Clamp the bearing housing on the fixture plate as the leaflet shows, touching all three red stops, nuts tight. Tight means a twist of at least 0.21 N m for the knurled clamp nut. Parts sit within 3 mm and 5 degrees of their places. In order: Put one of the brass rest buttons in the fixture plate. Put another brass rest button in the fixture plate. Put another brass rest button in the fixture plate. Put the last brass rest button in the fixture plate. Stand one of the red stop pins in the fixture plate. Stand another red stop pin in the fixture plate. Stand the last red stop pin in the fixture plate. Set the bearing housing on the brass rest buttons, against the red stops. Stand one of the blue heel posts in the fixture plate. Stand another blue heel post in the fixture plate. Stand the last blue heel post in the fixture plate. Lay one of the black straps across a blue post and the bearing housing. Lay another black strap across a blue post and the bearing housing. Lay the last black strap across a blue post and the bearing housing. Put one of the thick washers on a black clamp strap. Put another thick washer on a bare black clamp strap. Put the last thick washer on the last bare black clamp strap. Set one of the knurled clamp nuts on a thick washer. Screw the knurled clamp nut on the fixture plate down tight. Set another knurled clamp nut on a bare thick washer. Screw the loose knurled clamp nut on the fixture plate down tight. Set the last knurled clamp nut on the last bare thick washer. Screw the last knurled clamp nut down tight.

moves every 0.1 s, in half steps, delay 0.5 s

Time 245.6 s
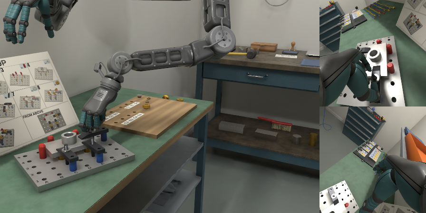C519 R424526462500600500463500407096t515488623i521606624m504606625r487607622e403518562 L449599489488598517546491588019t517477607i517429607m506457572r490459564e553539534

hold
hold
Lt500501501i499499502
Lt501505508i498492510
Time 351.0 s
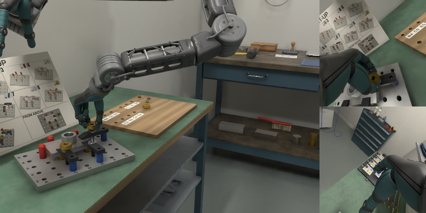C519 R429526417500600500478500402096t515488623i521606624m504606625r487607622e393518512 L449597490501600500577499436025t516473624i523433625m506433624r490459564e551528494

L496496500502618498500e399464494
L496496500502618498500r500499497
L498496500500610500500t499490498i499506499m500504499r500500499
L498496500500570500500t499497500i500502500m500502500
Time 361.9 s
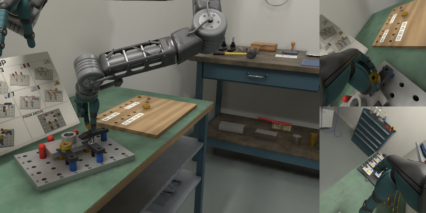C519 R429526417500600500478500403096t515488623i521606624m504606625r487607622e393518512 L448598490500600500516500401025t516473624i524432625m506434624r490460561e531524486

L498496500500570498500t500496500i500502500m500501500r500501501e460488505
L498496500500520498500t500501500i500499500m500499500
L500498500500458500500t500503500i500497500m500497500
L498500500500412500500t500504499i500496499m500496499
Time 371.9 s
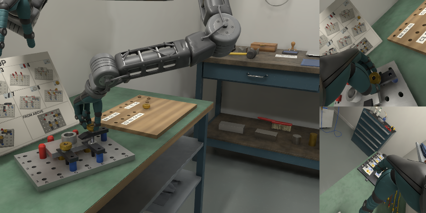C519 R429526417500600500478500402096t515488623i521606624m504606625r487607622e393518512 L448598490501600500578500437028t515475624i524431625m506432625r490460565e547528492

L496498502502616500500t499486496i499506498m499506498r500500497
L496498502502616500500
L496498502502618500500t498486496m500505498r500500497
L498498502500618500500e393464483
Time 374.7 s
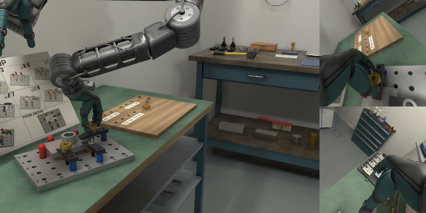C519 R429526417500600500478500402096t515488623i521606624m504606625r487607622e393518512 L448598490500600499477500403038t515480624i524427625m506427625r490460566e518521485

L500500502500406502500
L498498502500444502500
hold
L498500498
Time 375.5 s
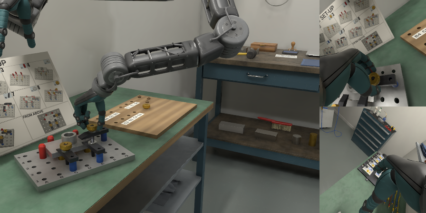C519 R429526417500600500478500402096t515488623i521606624m504606625r487607622e393518512 L449597490500600500589500455038t515480624i524427625m506426625r490460566e554530496

L500500502
Li500505500m500504500
Lt500496500i500505500m500504500
Lt500501500i500505500m500504500
Li500501500m500504500
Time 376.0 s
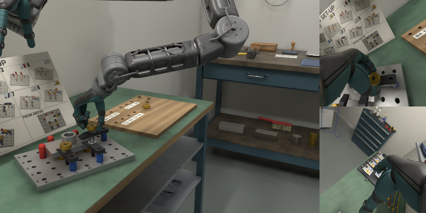C519 R429526417500600500478500403096t515488623i521606624m504606625r487607622e393518512 L448598490500600500589500455036t515479624i524428625m506427625r490460566e554530496

Li500499500m500504501
Lt500499500i500501500m500499500
Lt501487497i499508498m500504498r500500499
Lt502478494i498513497m500509496r500500497
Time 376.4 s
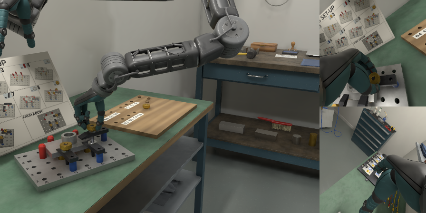C519 R429526417500600500478500403096t515488623i521606624m504606625r487607622e393518512 L448597490500600500589500455028t515476624i524433626m506433625r490460566e554530496

Lt502481495i498511497
L500500500500510500500t503479494i498512496m500510496r500500497
L500500500500520500500t503478494r500500497
L500500498500526500500t503478493i499513496
L500500500500526500500t502477493r500500497
L500500500500528500500t501476492i498514496m500510496r500499497
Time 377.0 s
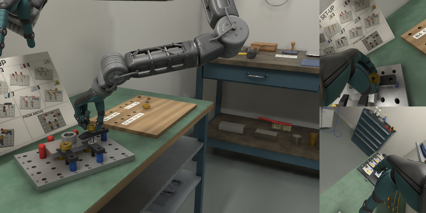C519 R429526417500600500478500403096t515488623i521606624m504606625r487607622e393518512 L448598490500600500589500455025t514474624i524434626m506434625r490460565e554530496

L500500502500530500500t500473491i497516495m500511496
L500498502500530500500t499471489i497517494m500512495r500499498
L502500502500530498500t497471489r500499498
L502500502500530498500
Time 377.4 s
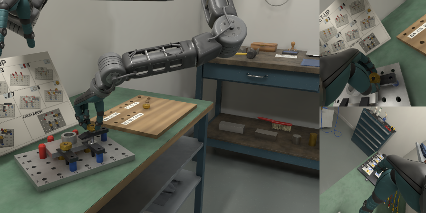C519 R429526417500600500478500403096t515488623i521606624m504606625r487607622e393518512 L448598490500600500583500445023t516474624i524435625m506435624r490460561e552529494

L502498502502528500500t496471489r500499499
L502498502502522500500
L502500502500514500500
L502500502500512500500t494471489r500499499
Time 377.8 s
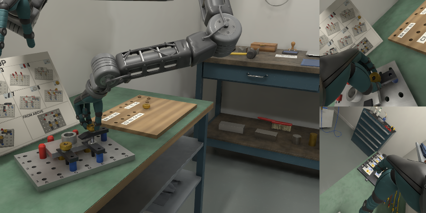C519 R429526417500600500478500403096t515488623i521606624m504606625r487607622e393518512 L448598490500600500570500429022t520473624i524434625m506436624r490459558e547528492

L502498502500512500500
L502498502500512498500
L502500502500510500500
L502500502500510500500t493471488
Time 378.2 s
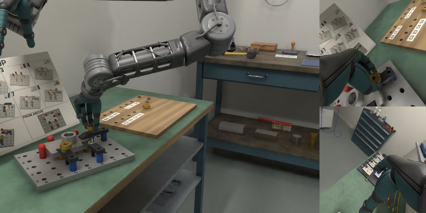C519 R429526417500600500478500403096t515488623i521606624m504606625r487607622e393518512 L448598490500600500556500417022t520473624i524434625m506436624r490458556e543527490

L502498502500510500500
L502498502500512500500
L502498500500512500500t493471488
L500498500500512498500
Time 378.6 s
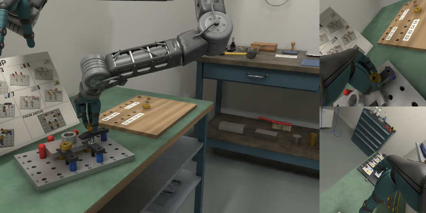C519 R429526417500600500478500403096t515488623i521606624m504606625r487607622e393518512 L448598490500600500550500413022t519473624i524435625m506436624r490457555e541527489

L500498502500510498500
L502498502500510500500t492471489m500511496
L502498502500512500500
L502498502500512500500
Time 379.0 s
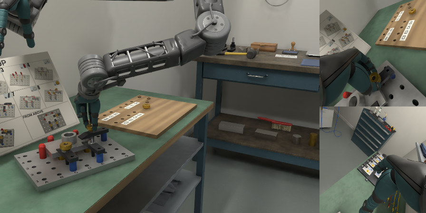C519 R429526417500600500478500403096t515488623i521606624m504606625r487607622e393518512 L448598490500600500544500410022t518473624i524435625m506436624r490457555e539526489

L500498500500512500500
L500500500500512500500
L500500500500500500500
hold
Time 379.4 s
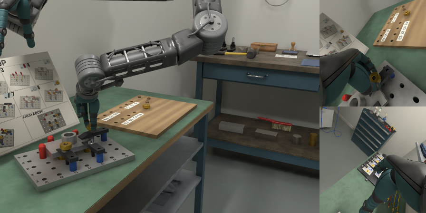C519 R429526417500600500478500403096t515488623i521606624m504606625r487607622e393518512 L448598490500600500538500407022t517473624i524434625m505436624r490457555e537526488

hold
hold
hold
L500500500500508500500
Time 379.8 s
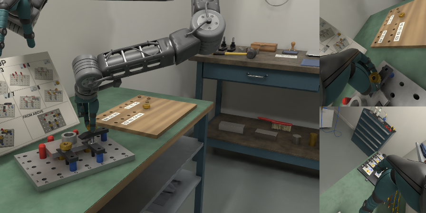C519 R429526417500600500478500403096t515488623i521606624m504606625r487607622e393518512 L448598490500600500531500405022t516473624i524434625m505436625r490457555e535526488

L500500500500514500500
L500500500500518500500
L500500500500518500500
L502500502500516500500
L504498501500512498500t503474491m501509496
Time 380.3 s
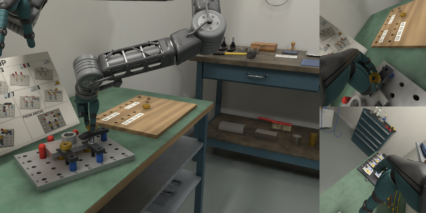C519 R429526417500600500478500403096t515488623i521606624m504606625r487607622e393518512 L448598490500600500534500406022t515473624i524434625m505436625r490457555e536526488

L506500499500508498500t508475491i497522493m500512495
L508498499500508498500t512477492
L508498499500508498500t513477492i496522492
L510500497500508498500t514476492
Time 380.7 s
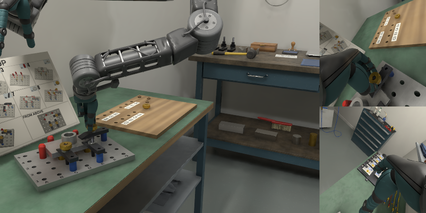C519 R429526417500600500478500403096t515488623i521606624m504606625r487607622e393518512 L448598490499600500524500403020t508471623i524434625m505438624r490457555e533525487

L510500497500512500500t514474491m500509496
L510500497500516500500
L510500497500512498500t515473490i497522491m500508496
hold
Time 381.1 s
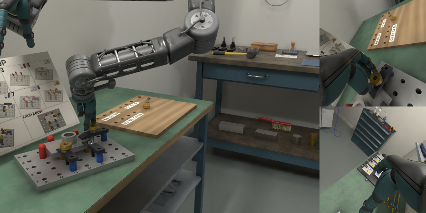C519 R428526417500600500478500403096t515488623i521606624m504606625r487607622e393518512 L447598490499600500517500401013t503467621i525436626m506441624r490457555e531525487

hold
L504500500500500500500t515472489i497523491
hold
Lt516472489i497524491m500507497
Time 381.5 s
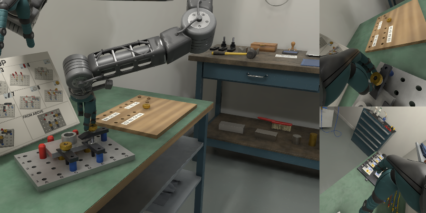C519 R428526417500600500478500403096t515488623i521606624m504606625r487607622e393518512 L447598490499600500510500400014t505468622i523436626m506442624r490457555e529524487

hold
L502500500500500500500t516471489m500505498
hold
Lt516471488i495525490
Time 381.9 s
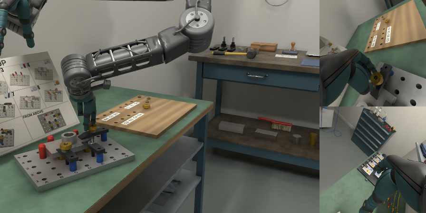C519 R429526417500600500478500403096t515488623i521606624m504606625r487607622e393518512 L447598490499600500508500400014t507468623i523435626m506443623r490457555e528524487

hold
hold
Lt515471488i492526489m500501500
hold
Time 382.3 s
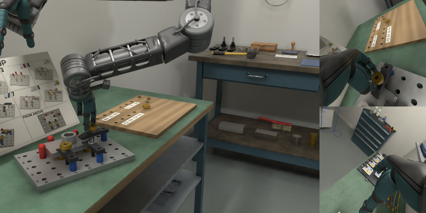C519 R429526417500600500478500403096t515488623i521606624m504606625r487607622e393518512 L446597490498600500507500400013t509468623i526435626m506444623r490457555e528524487

L512502501500498498500t510480493i492519493m500499500
L518502498500490496500t501495499i496505499m500499500
L522502497500484496500t499501500i499498500m500498500
L518502498500486496500t501503500i500496500m500497500
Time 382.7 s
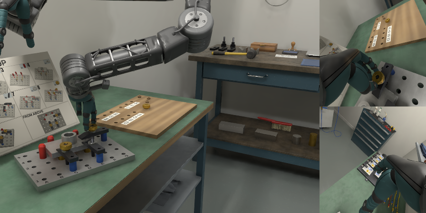C519 R428526417500600500478500403096t515488623i521606624m504606625r487607622e393518512 L446597490498600500507500400012t511469623i530436626m506447622r490457555e528524487

L516502498500490496500t503506500i500493499m500492500r500501501
L516502500t505513501i498488499m501481502r500502505
Lt505513500i497492499m501479502r500502507
L510500503t503506501i496497500m502480502r500502508
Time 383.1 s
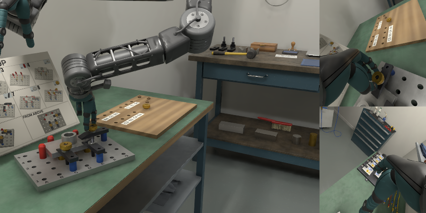C519 R428526417500600500478500403096t515488623i521606624m504606625r487607622e393518512 L446597490498600500513500401014t509470623i529435626m506445622r490457555e530525487

L498496500500504500500t501500500i496501500m500494501
L496496499500508500500m500502500r500501503
L498492500500510500500i499501500m500505500r500500502
L498480502500512500500t500499500m500504500
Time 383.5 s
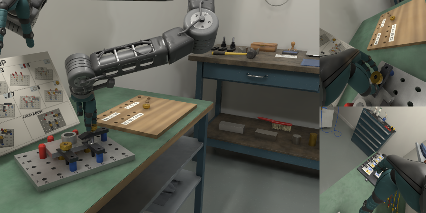C519 R429526417500600500478500403096t515488623i521606624m504606625r487607622e393518512 L448597490500600499518499402034t513479624i529426625m506433624r490458558e531525487

L499470512
L511470541500494500500
L529480571500480500500t500502500i500498500m500498500
L542492592500472500500
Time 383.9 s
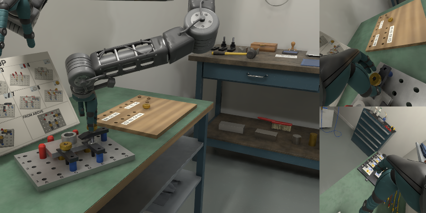C519 R429526417500600500478500402096t515488623i521606624m504606625r487607622e393518512 L448597490500600500514500401042t515481624i524425625m506423625r490460565e531525487

L546502597502468500500
L546506599502468500500e585514536
L549506601500468500500
L549504601500468500500
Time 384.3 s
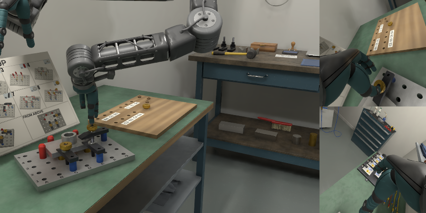C519 R429526417500600500478500403096t515488623i521606624m504606625r487607622e393518512 L450591495500600499514499401040t515481624i524425625m506426625r490460566e533524486

L549506601502468500500
L547506601500470500500
L547506601500470500500
L549506601500468500500
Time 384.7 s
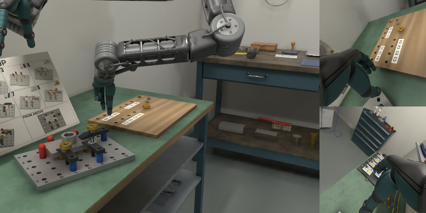C519 R429526417500600500478500402096t515488623i521606624m504606625r487607622e393518512 L459591516500600499536499407044t514483624i524424625m507424625r490460566e551528493

L551506601500468500500
L549506601500470500500
L549506603500470500500
L549504603500470500500
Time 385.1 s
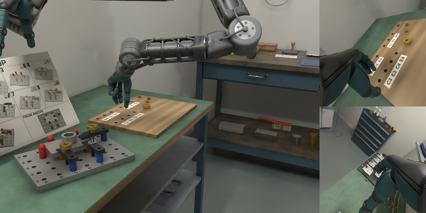C519 R429526417500600500478500402096t515488623i521606624m504606625r487607622e393518512 L471592539500600499559499419044t514483624i524424625m507423625r490460566e570530507

L548508599500470500500
L543516587498472500500
L535524570498476500500
L521532540
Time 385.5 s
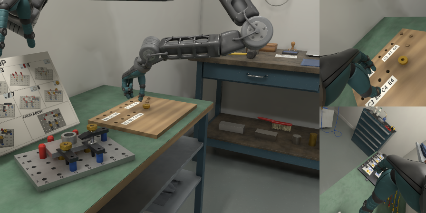C519 R429526417500600500478500402096t515488623i521606624m504606625r487607622e393518512 L481593560500600500576500435044t514483624i524424625m507423625r490460566e583528523

L508532513500496500500
L500522498
hold
hold
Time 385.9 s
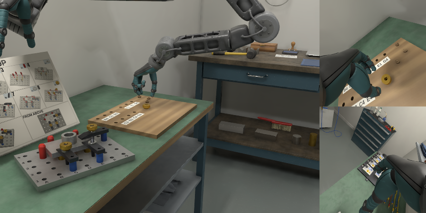C519 R429526417500600500478500402096t515488623i521606624m504606625r487607622e393518512 L489595577500600500587500450044t514483624i524424625m507423625r490460566e591525536

hold
hold
L494510499500498502500
L488520498
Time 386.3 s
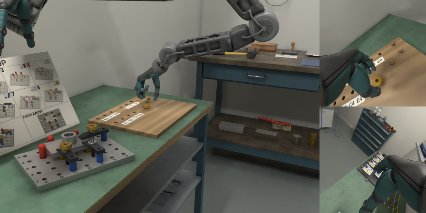C519 R429526417500600500478500403096t515488623i521606624m504606625r487607622e393518512 L490601580500600500589500454044t515483624i524424625m507423625r490460566e592524541

L486530500
L490536499498500500500t500495500i500505500m500505500
L496532499
L500522498i500505500
L500512500t500496500i500505500m500505500
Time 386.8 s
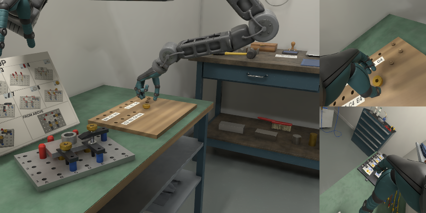C519 R429526417500600500478500403096t515488623i521606624m504606625r487607622e393518512 L490601580500600500589500454044t515483624i524424625m507423625r490460566e592524541

Lt500496500i500505500
Li500505500m500504500
Lt500496500i499505500m500505500
Lt500496500i499506500
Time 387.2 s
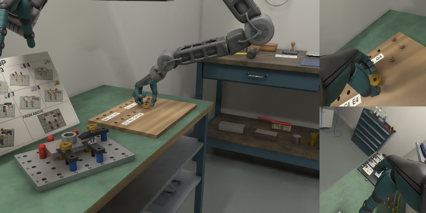C519 R429526417500600500478500403096t515488623i521606624m504606625r487607622e393518512 L488608580500600500589500454037t515479624i524427625m507427625r490460566e589527542

Lt501500500i500501500m499500500
Lt501494499i500503499m500501499r500500499
Lt501488497i499505498m500504498r500500497
L500496498t501489497
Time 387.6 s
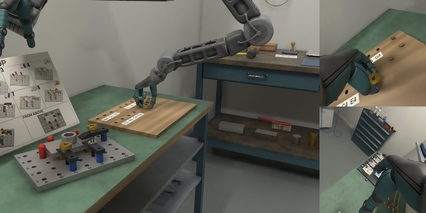C519 R429526417500600500478500403096t515488623i521606624m504606625r487607622e393518512 L488609580500600500589500454028t515475624i524433625m507432625r490460566e589528542

L498480496r500500497
L494462487t501490498i499506499m500505499r500500497
L487452461
L477450430500498500500t501489498i499507499r500500497
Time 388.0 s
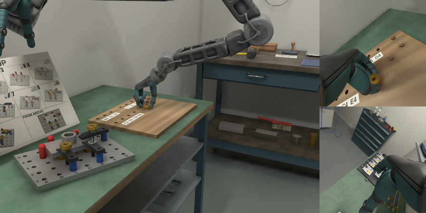C519 R429526417500600500478500403096t515488623i521606624m504606625r487607622e393518512 L488609580500600500589500454027t515476625i524434626m506433625r490460566e589528542

L468462405t501487497i499508498m499506498r500499497
L465476396t501486496
L464484390m500507497r500499498
L464486390r500499498
